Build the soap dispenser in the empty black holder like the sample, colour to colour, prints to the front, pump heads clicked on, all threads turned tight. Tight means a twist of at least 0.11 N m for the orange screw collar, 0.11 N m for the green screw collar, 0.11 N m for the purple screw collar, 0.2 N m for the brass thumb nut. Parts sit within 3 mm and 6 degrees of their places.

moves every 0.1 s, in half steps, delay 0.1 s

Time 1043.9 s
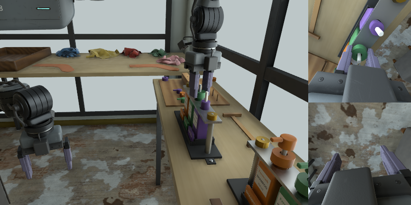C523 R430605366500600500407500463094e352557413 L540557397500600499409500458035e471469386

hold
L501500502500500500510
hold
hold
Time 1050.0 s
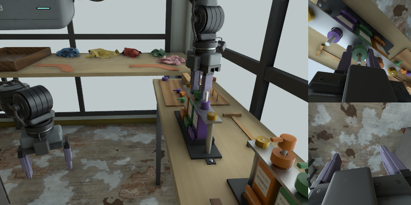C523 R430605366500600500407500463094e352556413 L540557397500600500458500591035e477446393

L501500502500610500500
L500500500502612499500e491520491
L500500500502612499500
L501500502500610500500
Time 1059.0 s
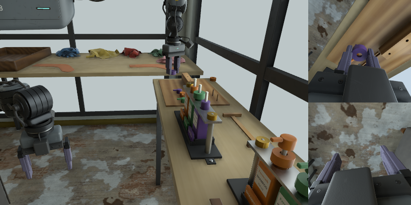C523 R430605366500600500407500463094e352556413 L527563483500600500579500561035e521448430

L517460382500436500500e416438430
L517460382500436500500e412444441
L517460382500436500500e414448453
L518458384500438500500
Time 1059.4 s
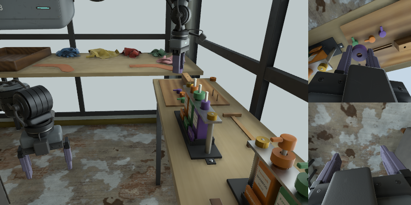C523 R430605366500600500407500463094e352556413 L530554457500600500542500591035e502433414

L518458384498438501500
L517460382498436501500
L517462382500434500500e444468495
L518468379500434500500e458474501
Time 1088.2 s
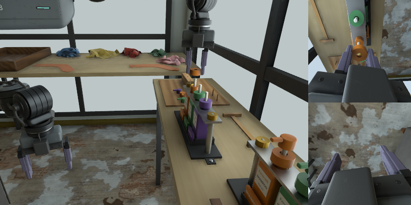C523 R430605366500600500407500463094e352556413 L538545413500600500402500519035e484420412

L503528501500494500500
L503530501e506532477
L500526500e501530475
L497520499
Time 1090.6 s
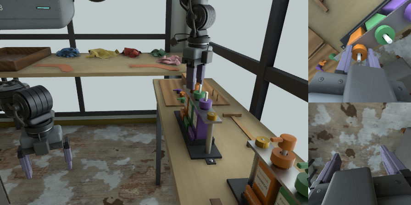C523 R430605366500600500407500463094e352556413 L539556413500600500428500431035e497422419

L498502501500594500500
L498502501502610499500e467528447
L500502500502612499500e454548427
L500502500500612500500
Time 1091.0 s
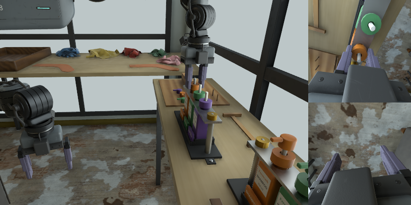C523 R430605366500600500407500463094e352556413 L539556413500600500400500491035e492425413

L498502501500612500500
L501502502500612500500
L501502502500612500500
L501502502502610499500
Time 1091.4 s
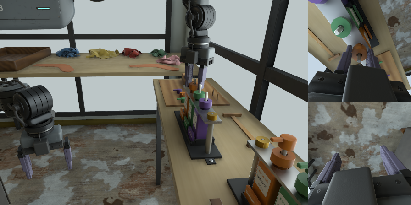C523 R430605366500600500407500463094e352556413 L538556413500600500428500569035e486433403

L499502503502610499500
L499502503500610500500
L501502502500612500500
L501502502502612499500
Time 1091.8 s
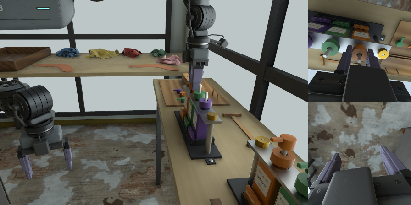C523 R430605366500600500407500463094e352556413 L538557413500600499505501600035e482440397

L501502502502610499500e489528483
L501502502502610499500
L501502502502612499500
L501502502502612499500e492528488
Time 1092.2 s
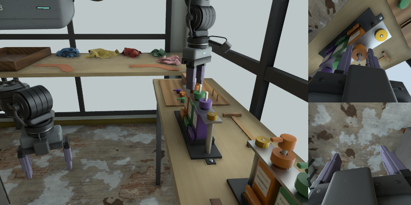C523 R430605366500600500407500463094e352556413 L538557414500600500578500562035e479446393

L501502502503610501500e497514495
L501502502502610499500
L501502502500610500500
L501502502500612500500e493526490
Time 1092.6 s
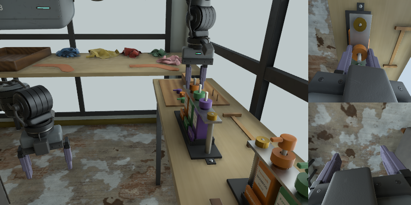C523 R430605366500600500407500463094e352556413 L539557414500600500598500482035e478451391

L500502500500612500500
L500502500502610499500
L500502500502610499500e495524494
L500502500500610500500e503500501
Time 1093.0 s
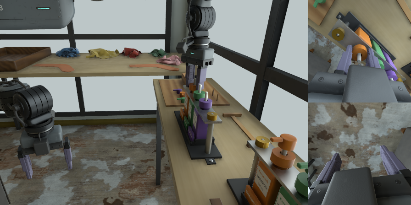C523 R430605366500600500407500463094e352556413 L539557413501600500551500414035e476458389

L500502500500612500500e500498500
L500502500500612500500e499508498
L500502500500606500500e499508498
L500502500500584500500
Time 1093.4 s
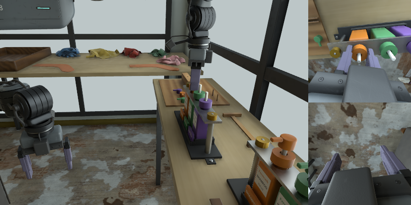C523 R430605366500600500407500463094e352556413 L539557413500600500469500405035e476459389

L500502500502562499500
L500502500502552499500
L501502502500550500500e497534495
L501502502500538500500e494548492
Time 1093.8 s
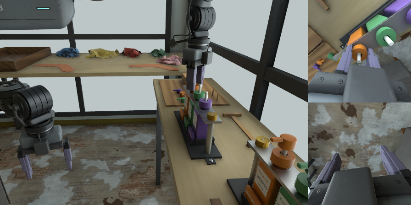C523 R430605366500600500407500463094e352556413 L539557413500600500428500431035e475461388

hold
hold
hold
L500502500500500500510
hold
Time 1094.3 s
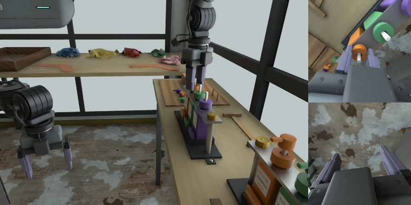C523 R430605366500600500407500463094e352556413 L539557413500600500420500440035e474467387

hold
L500500500
L500498500500498500500
L500498500500468500500
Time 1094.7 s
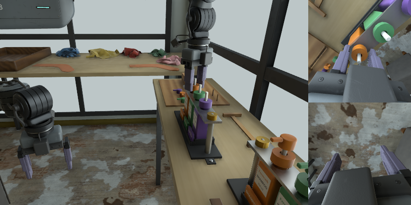C523 R430605366500600500407500463094e352556413 L539557413500600500420500441045e474467387

L500500500500424500500e504476504
L501500502500396500500
L501500502500390500500
L500500500500390500500e502474504
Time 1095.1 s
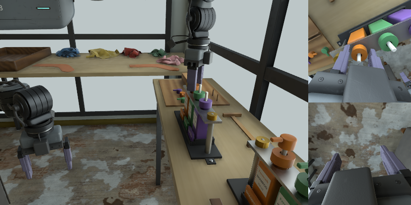C523 R430605366500600500407500463094e352556413 L539557414500600500457500410045e475464388

L500500500500388500500
L500500500500388500500
L500500500500390500500e506472508
L500500500500390500500
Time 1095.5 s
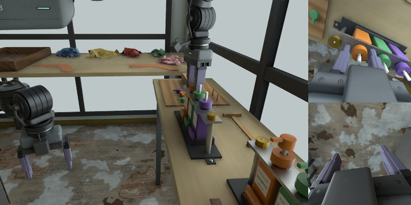C523 R430605366500600500407500463094e352556413 L539557414500600500540500409045e476459389

L500500500500388500500
L498500501500388500500
L498500501500388500500e511468513
L500500500500390500500
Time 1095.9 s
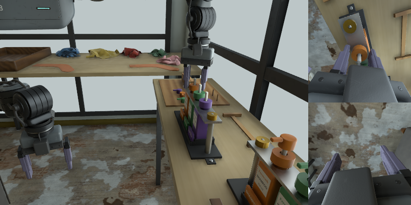C523 R430605366500600500407500463094e352556413 L539557414500600500596500471045e478453391

L500498500500390500500
L500500500500388500500
L500500500500388500500e513470518
L500500500500390500500
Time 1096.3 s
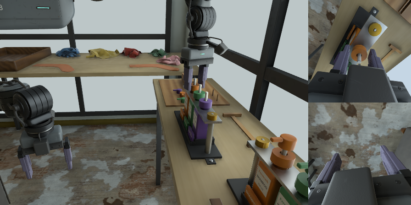C523 R430605366500600500407500463094e352556413 L539557414500600500585500553045e480446394

L500500500501390497500
L500500500502390499500e512472519
L499500498500390500500
L502498499500388500500
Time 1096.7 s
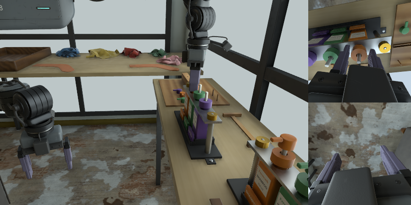C523 R430605366500600500407500463094e352556413 L538557414500600500516500599045e483440398

L500500500500388500500
L500500500500390500500
L500500500500388500500e519470529
L500500500500388500500e514476524
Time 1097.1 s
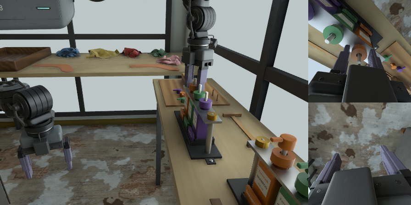C523 R430605366500600500407500463094e352556413 L539557414500600500436500577045e486434402

L500500500500390500500e504492507
L500500500500390500500e500498500
L500500500500388500500
L500500500500406500500
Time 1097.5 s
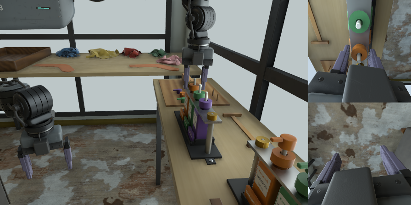C523 R430605366500600500407500463094e352556413 L538557414500600500400500502045e488431405

L500500500500434500500
L500500500500448500500
L500500500500454500500e518480531
L501500502500456500500e547460575
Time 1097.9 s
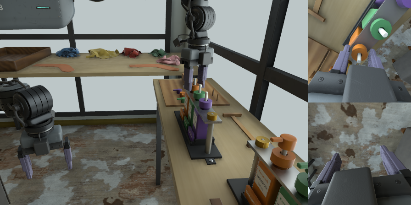C523 R430605366500600500407500463094e352556413 L538557414500600500415500447045e491428409

L501498502500470500500e547464575
L500498500
hold
hold
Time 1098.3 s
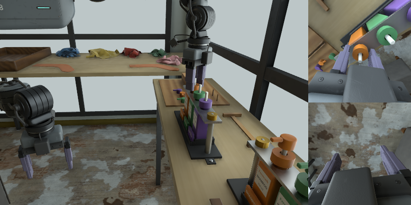C523 R430605366500600500407500463094e352556413 L539557414500600500429500429045e498422421

L500500500500500500484
hold
hold
hold
